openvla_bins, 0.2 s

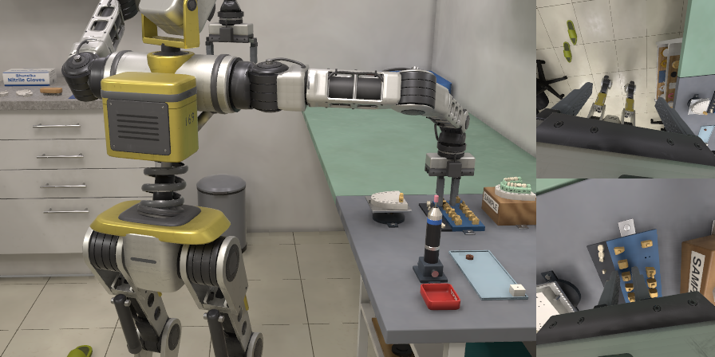R 452 56 1633, 0 95 32, 100 -1 3, 22. L -98 -299 1752, 1 95 32, 95 9 -29, 110. Base. Camera 612, 0 -95 -32

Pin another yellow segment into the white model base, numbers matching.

128 131 129 128 128 128 51 128 128 128 128 128 128 255 128 128 128
